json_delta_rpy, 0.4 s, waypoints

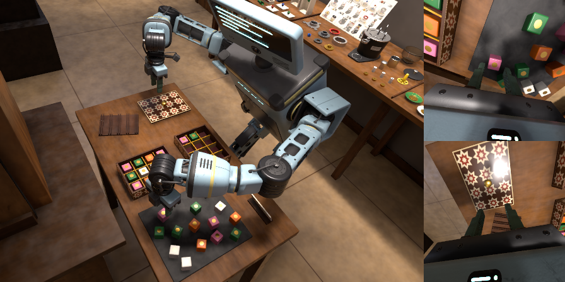R 413 -308 148, 1 0 -100, 3 100 0, 45. L 649 181 75, 1 0 -100, -21 98 0, 40. Base. Camera 880 624 968, -45 -50 -74, -82 57 11

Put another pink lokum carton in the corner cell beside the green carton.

{"right": {"position": {"x": 0.1, "y": 0.0, "z": -0.1}}, "left": {"position": {"x": 0.1, "y": 0.4, "z": -25.2}, "rotation": {"roll": 0.0, "pitch": 0.1, "yaw": 0.2}, "grip": 0.34}}
